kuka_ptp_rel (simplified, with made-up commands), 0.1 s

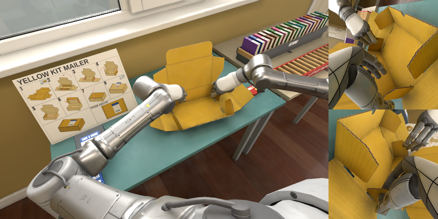R joints 33 43 -47 110 52 -52 -39, 637 -124 43, 48 -2 -88, 4 100 0, 0, tips 18 43 122, 20 57 123, 7 48 68, -12 47 60. L joints 41 49 -54 114 55 -47 -36, 634 113 88, 51 -2 -86, 4 100 0, 57, tips 13 -15 134, 25 -88 136, 6 -88 136, -11 -87 131. Torso joints 648. Base. Camera 120 288 649, 64 -17 -75, -33 -94 -7

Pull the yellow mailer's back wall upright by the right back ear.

R: SET_thumb({thumb_x 0.0, thumb_y -1.0, thumb_z 0.0})
L: PTP_REL {A1 -1.14, A2 -0.69, A3 -0.32, A4 -1.37, A5 -1.73, A6 2.22, A7 -1.39}
L: GRIP(49.3)
L: SET_thumb({thumb_x 0.2, thumb_y -1.3, thumb_z 0.0})
L: SET_index({index_x 0.0, index_y 1.6, index_z 0.0})
L: SET_middle({middle_x 0.0, middle_y 1.6, middle_z 0.0})
L: SET_ring({ring_x 0.0, ring_y 1.6, ring_z 0.0})
